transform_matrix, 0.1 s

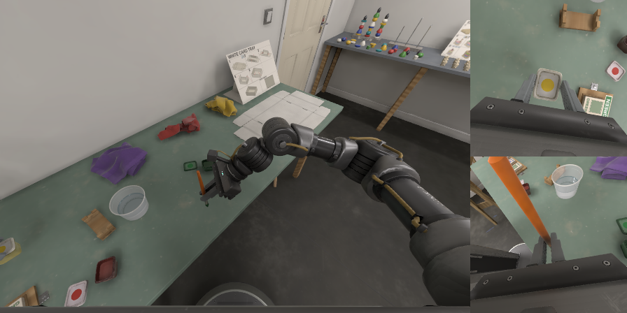R 408 95 151, -20 71 -68, 96 26 0, 10. L 269 666 100, 31 -29 -90, -68 -73 1, 50. Base. Head 0 48. Camera 128 1 641, 67 0 -74, 0 -100 0
right matrix: -0.175 0.965 -0.197 0.408 0.653 0.264 0.710 0.095 0.737 -0.004 -0.676 0.151; gripper: 0.010
left matrix: 0.663 -0.683 0.308 0.269 -0.616 -0.730 -0.294 0.666 0.426 0.006 -0.905 0.100; gripper: 0.050
base: 0.000 0.000 0.000
head: 0.000 0.839

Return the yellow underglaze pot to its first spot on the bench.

right matrix: -0.175 0.965 -0.198 0.409 0.652 0.264 0.710 0.095 0.737 -0.005 -0.675 0.151; gripper: 0.000
left matrix: 0.672 -0.671 0.313 0.262 -0.609 -0.741 -0.281 0.682 0.421 -0.001 -0.907 0.071; gripper: 0.040
